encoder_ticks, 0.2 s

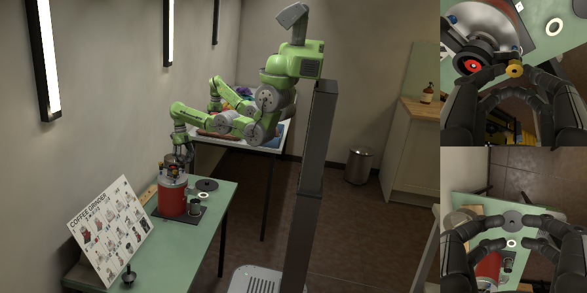R joints 28 -6 66 53 118 150 -102, 471 -407 1050, 0 0 -100, -98 -21 0, 20, tips 19 -18 131, 18 18 130, -18 18 130, -18 -18 130. L joints -25 15 62 14 126 136 -151, 499 16 996, -23 15 -96, -56 -83 0, 19, tips 18 18 147, 18 -17 147, -18 -6 143, -18 6 143. Torso joints 847. Base. Camera -52 1595 1811, 21 -89 -40, -96 -26 7
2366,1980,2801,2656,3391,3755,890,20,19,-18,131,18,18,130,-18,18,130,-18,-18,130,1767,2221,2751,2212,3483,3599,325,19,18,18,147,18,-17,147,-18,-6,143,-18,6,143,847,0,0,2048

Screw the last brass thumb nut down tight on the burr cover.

2366,1981,2800,2656,3391,3754,890,20,19,-18,131,18,18,130,-18,18,130,-18,-18,130,1768,2222,2748,2214,3483,3602,335,21,18,20,146,18,-18,147,-18,-8,143,-18,8,143,847,0,0,2048
